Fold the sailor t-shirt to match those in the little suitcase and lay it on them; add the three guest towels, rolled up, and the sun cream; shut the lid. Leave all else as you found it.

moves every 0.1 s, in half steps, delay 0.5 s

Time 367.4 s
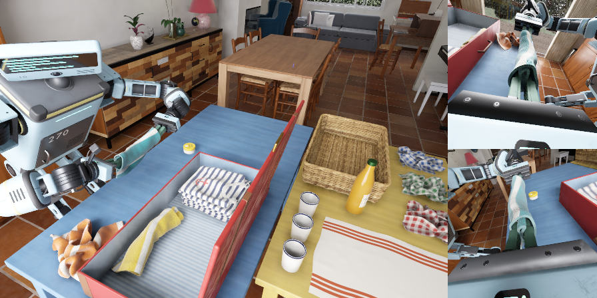C533 R417651456542530586589505455009e323647384 L437652497458531415410495543008e433643615

R508504497514512532500 L508502497517490530500
R509502496512512531500e505480496 L509502496517488530500
R509502496514512532500 L509504496517488530500
R508504494515512531500 L509504496517488530500
R508504494515512531500 L509504496517488530500
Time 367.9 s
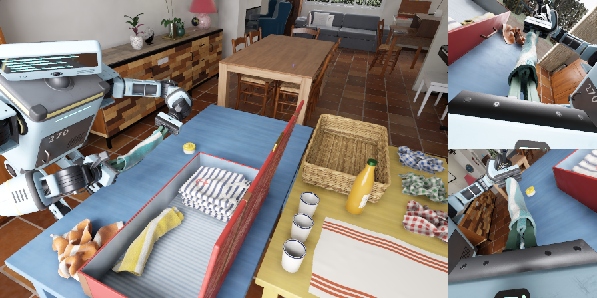C533 R419652455542532585578536448009e324644383 L439653495458532415412464530008e434641613

R509504496514512532500 L509502496517488530500e505482496
R509504496514512532500 L506502495517488530500e505486494
R508504497512512531500e508474497 L509502496516488528500e504490495
R508502497514512532500e509448496 L509504496517488530500e505480494
R506502495510510525500e508448497 L508502497514490522500e505472496
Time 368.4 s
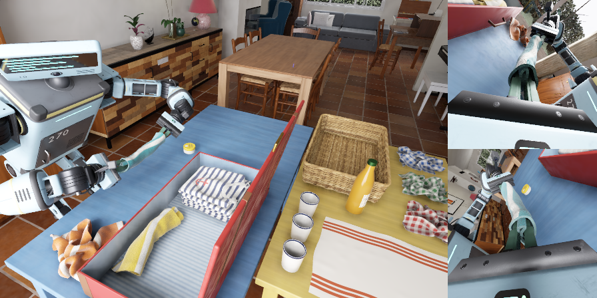C533 R422653454542533585557563448009e326641383 L441654494458533415423437514008e435640612

R504502495e503472498 L502500499507494510500e502482499
R500502497501502504500 L500502500502498503500
hold
hold
hold
